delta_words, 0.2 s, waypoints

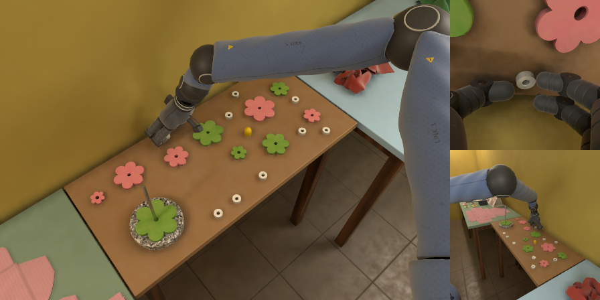R -188 882 690, -42 90 13, -61 -18 -77, 24, tips 0 -24 159, 15 22 160, -15 22 160. Base. Camera 893, 0 82 58, 100 0 0

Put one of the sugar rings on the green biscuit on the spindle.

R right 1 down 3 near 1 tipaway 0 close 6t500503500i500495500m500495500 B500500500
